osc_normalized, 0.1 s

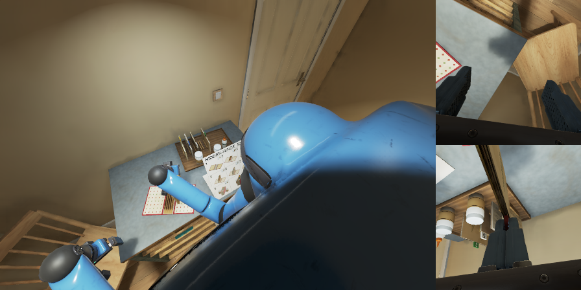R 511 -210 221, 40 -42 -81, 68 73 -4, 4. L 432 191 202, 19 -1 -98, 5 100 0, 94. Base. Head -50 50. Camera 80 -59 902, 41 -49 -77, -77 -64 0

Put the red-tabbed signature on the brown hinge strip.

[-0.048, 0.131, -0.047, 0.009, -0.008, -0.032, 0.91, 0.000, 0.000, 0.000, 0.000, 0.000, 0.000, -1.00, 0.000, 0.000, 0.000, 0.000, 0.000]
